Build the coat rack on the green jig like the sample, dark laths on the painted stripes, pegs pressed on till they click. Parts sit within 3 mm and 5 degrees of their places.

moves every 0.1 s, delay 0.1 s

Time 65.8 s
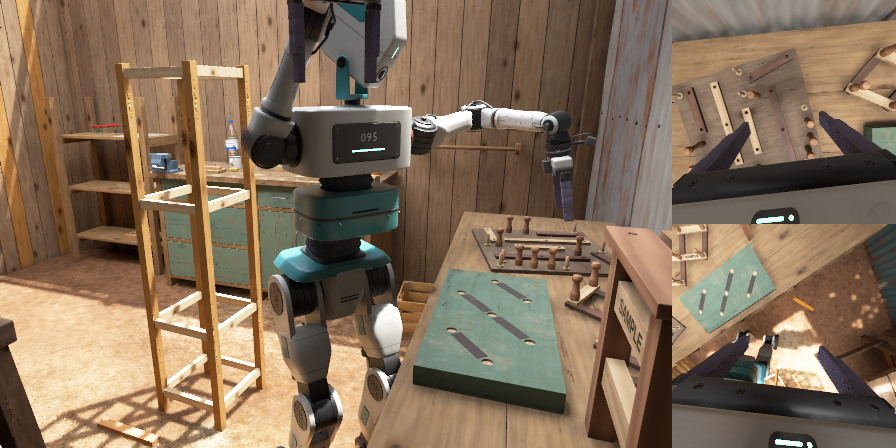C515 R502492456500600500413500450128e489456523 L671585581520598497473503404128e618518647

L491513483498503498500e504511497
L492511484498503498500e503510498
L493508486498503498500e503508497
L495506490499502499500e502506499
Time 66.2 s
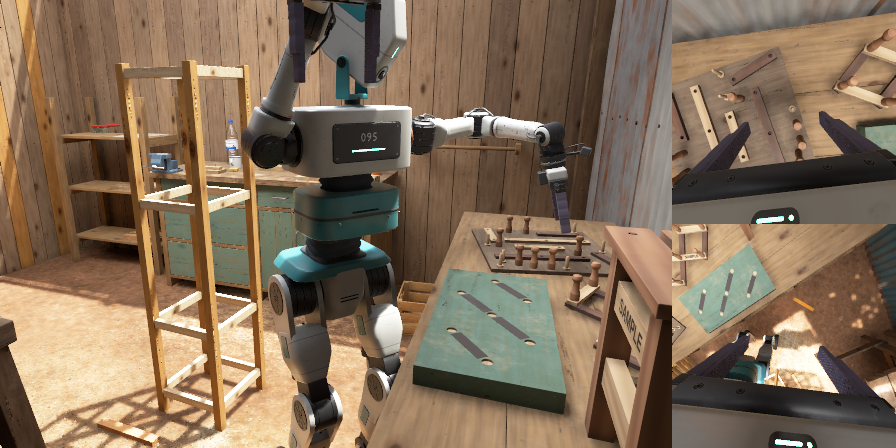C515 R502492456500600500413500450128e489456523 L667591574523597494469501405128e620523646

L496504493499502500500
L498502496
L499501498
hold
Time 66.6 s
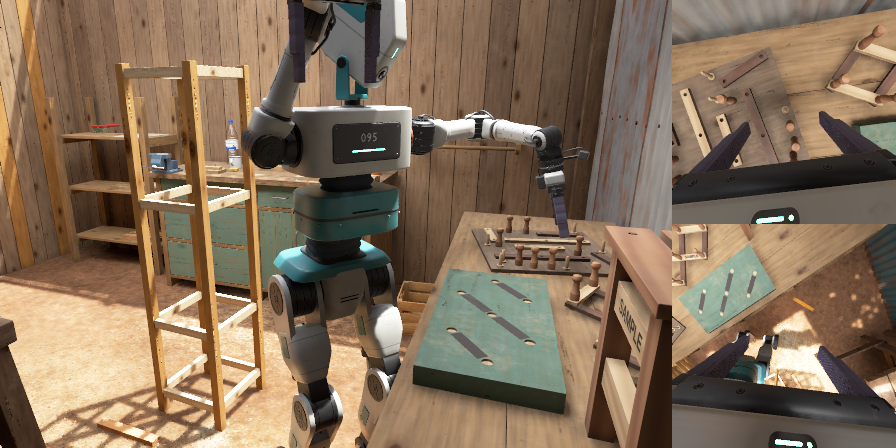C515 R502492456500600500413500450128e489457523 L665593570524597491466500406128e620525645

hold
hold
L501503500500500499460
L502507500500500499460
L502510499500500500460
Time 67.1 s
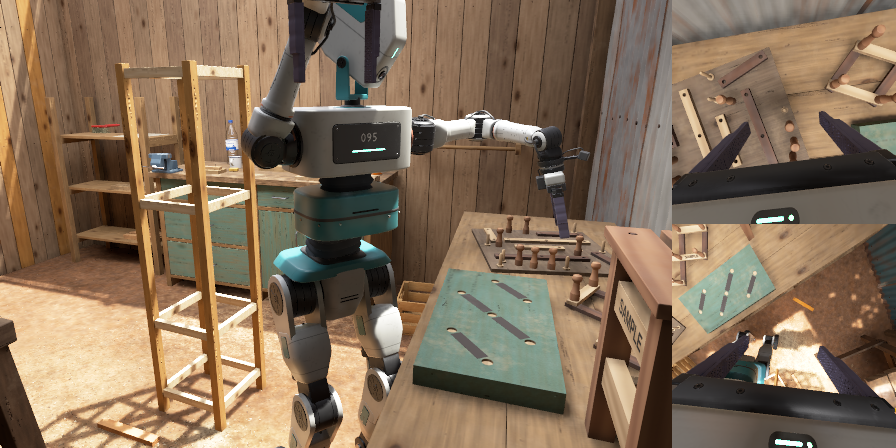C515 R502492456500600500413500450128e489457523 L665594569524597491466500406128e621525645

L502511499
L503512499
L503513499500500500460
L503514498500500500460
